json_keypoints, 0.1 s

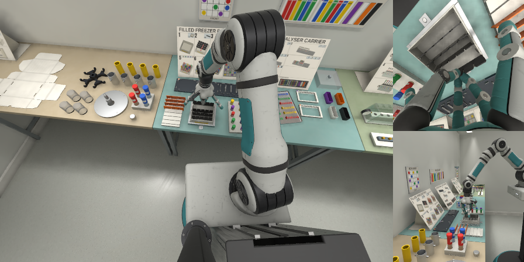R 585 115 88, 3 0 -100, 98 -17 3, 2, tips 0 -7 147, 102 -33 138, 6 8 148, -7 8 148, -107 -34 135. Base. Camera 6 185 855, 45 -2 -89, -5 -100 0
{"arm": {"points": [581.1, 114.6, 208.4, 574.1, 117.0, 88.1, 595.7, 113.2, 88.8], "thumb": [0.0, -6.7, 147.2], "index": [102.0, -32.7, 137.6], "middle": [6.3, 7.6, 147.8], "ring": [-6.7, 7.9, 148.0], "little": [-106.7, -34.3, 134.9]}, "base": [0.0, 0.0, 0.000]}

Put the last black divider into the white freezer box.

{"arm": {"points": [582.8, 112.8, 206.4, 575.7, 117.0, 86.3, 595.4, 113.6, 86.6], "thumb": [0.0, -2.3, 145.1], "index": [101.8, -32.6, 137.7], "middle": [2.3, 3.7, 145.4], "ring": [-2.9, 4.0, 145.2], "little": [-106.4, -34.1, 135.2]}, "base": [0.1, 0.0, 0.000]}
